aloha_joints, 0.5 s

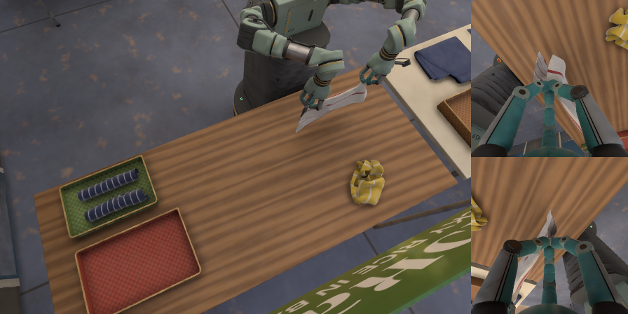R joints 128 29 -116 78 159 -113 -101, 539 -205 284, 0 0 -100, -100 0 0, 2, tips 0 -9 144, 7 7 144, -7 4 144. L joints 118 15 -97 72 -107 123 15, 538 71 283, 0 0 -100, 100 1 0, 0, tips 0 6 147, 3 -4 146, -11 -7 146. Torso joints 258. Base. Camera 962 -722 1203, -34 16 -93, 41 91 1
[2.055, 0.268, -1.695, 1.254, -1.873, 2.139, 0.257, 0.00, 0.000, 0.006, 0.147, 0.003, -0.004, 0.146, -0.011, -0.007, 0.146, 2.231, 0.505, -2.022, 1.358, 2.783, -1.968, -1.768, 0.01, 0.000, -0.009, 0.144, 0.007, 0.007, 0.144, -0.007, 0.004, 0.144, 0.258, 0.000, 0.000, 0.000]

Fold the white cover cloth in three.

[2.058, 0.264, -1.696, 1.249, -1.873, 2.142, 0.254, 0.08, 0.000, -0.012, 0.136, -0.017, 0.009, 0.130, 0.008, 0.004, 0.133, 2.232, 0.502, -2.023, 1.352, 2.787, -1.974, -1.768, 0.00, 0.000, 0.001, 0.138, -0.008, -0.004, 0.133, 0.008, -0.005, 0.133, 0.258, 0.000, 0.000, 0.000]
